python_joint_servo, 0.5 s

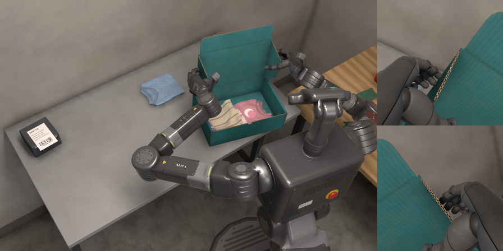R joints 42 46 -33 130 17 -76 122, 529 -177 256, 65 63 -43, 70 -72 0, 71, tips 15 5 125, 20 92 125, 4 89 126, -12 89 121, -28 90 109. L joints 70 48 -68 124 19 -66 140, 549 100 254, 55 -71 -43, -79 -61 0, 69, tips 15 -6 124, 21 -92 125, 4 -88 125, -12 -89 122, -28 -91 109. Torso joints 286. Base. Camera -538 682 1560, 54 -26 -80, -39 -92 3
right.servo_j([0.732, 0.795, -0.572, 2.273, 0.294, -1.325, 2.121])
right.gripper.move(0.071)
right.move_thumb(0.015, 0.005, 0.125)
right.move_index(0.020, 0.092, 0.125)
right.move_middle(0.004, 0.089, 0.126)
right.move_ring(-0.012, 0.089, 0.121)
right.move_little(-0.028, 0.090, 0.109)
left.servo_j([1.226, 0.844, -1.183, 2.158, 0.329, -1.156, 2.442])
left.gripper.move(0.069)
left.move_thumb(0.015, -0.006, 0.124)
left.move_index(0.021, -0.092, 0.125)
left.move_middle(0.004, -0.088, 0.125)
left.move_ring(-0.012, -0.089, 0.122)
left.move_little(-0.028, -0.091, 0.109)
torso.move(0.286)
base.move(0.000, 0.000, 0.000)

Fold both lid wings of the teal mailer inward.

right.servo_j([0.757, 0.829, -0.587, 2.261, 0.382, -1.262, 2.086])
right.gripper.move(0.054)
right.move_thumb(0.015, 0.005, 0.124)
right.move_index(0.022, 0.076, 0.125)
right.move_middle(0.004, 0.083, 0.125)
right.move_little(-0.028, 0.091, 0.108)
left.servo_j([1.244, 0.862, -1.192, 2.145, 0.394, -1.074, 2.384])
left.gripper.move(0.054)
left.move_index(0.022, -0.077, 0.126)
left.move_middle(0.004, -0.085, 0.125)
left.move_ring(-0.012, -0.088, 0.122)
left.move_little(-0.028, -0.090, 0.109)
